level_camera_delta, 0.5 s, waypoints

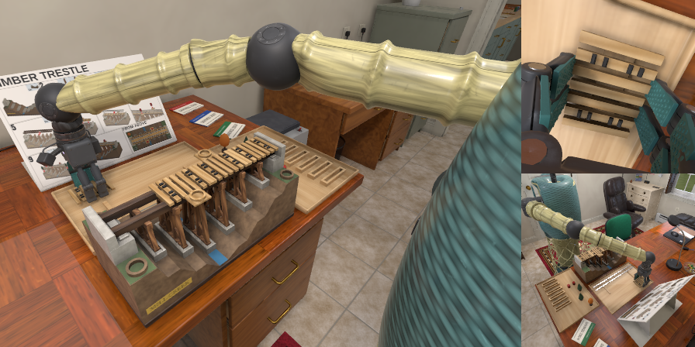R -426 498 610, 0 100 0, -72 0 70, 71. Base. Camera 525, 3 58 81, 100 -4 0

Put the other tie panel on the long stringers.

R507471493500500500490 B500500500
